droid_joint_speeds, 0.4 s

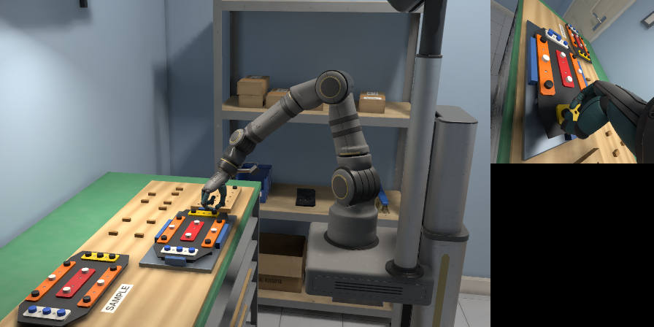R joints 52 13 37 120 44 38 -95, 453 -21 53, 2 1 -100, 72 70 2, 2, tips 15 28 91, 15 49 92, 5 37 62. Torso joints 496. Base. Camera 155 1283 608, 15 -94 -30, -99 -16 1

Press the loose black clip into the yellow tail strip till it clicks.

[0.00, 0.05, 0.00, 0.01, 0.01, -0.05, -0.04, 1.00, 0.000, 0.013, -0.001, 0.000, -0.009, 0.000, 0.000, 0.000, 0.000, 0.000, 0.000, 0.000, 0.000]
